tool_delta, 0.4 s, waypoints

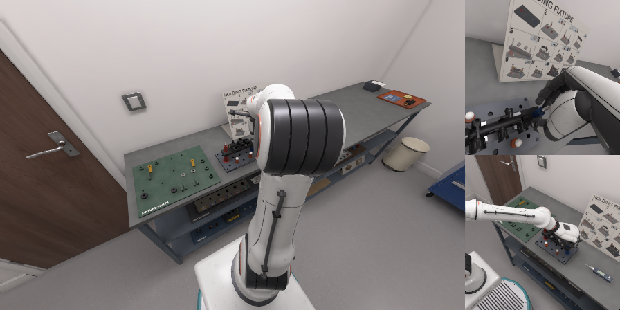R 120 538 693, 1 100 1, 26 -1 96, 31, tips 21 41 176, 33 93 178, 9 92 178, -14 60 84, -31 56 76. Base. Head -28 45. Camera 658, 0 70 71, 100 0 0

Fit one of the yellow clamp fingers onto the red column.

R500500487500500500499t500499500i500499499m500500500r500497508l500500505 B500500500 E500500
